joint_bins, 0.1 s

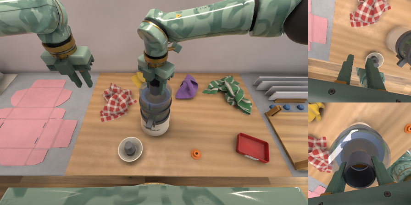R joints 106 10 -110 89 -102 87 -92, 450 -5 284, 0 0 -100, -62 -79 0, 47. L joints 107 51 -101 112 130 -104 93, 428 231 334, 0 0 -100, 1 -100 0, 25. Torso joints 414. Base. Head 0 54. Camera 115 0 661, 58 0 -81, 0 -100 0

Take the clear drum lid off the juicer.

130 128 126 128 130 126 89 86 128 128 128 128 128 128 128 58 128 128 128 128 128 128
